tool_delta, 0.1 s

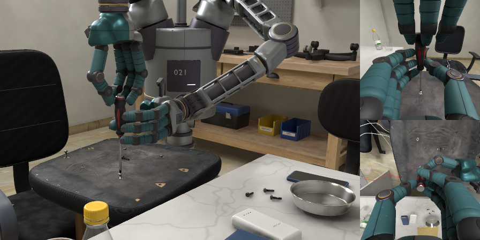R -182 242 1238, 1 100 -1, 63 0 78, 25, tips 0 -25 231, 37 10 232, 0 29 235, -37 22 234. L -163 335 1239, -61 1 -80, -80 0 61, 18, tips 0 26 232, 37 -26 234, 0 -20 235, -37 -15 235. Camera 461, 0 25 97, 100 -1 0

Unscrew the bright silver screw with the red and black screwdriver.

R499505499500500548517t500488500i500520502m500507500r500511500 L500500501500500500485t500495498i500503499m500502499r500502499
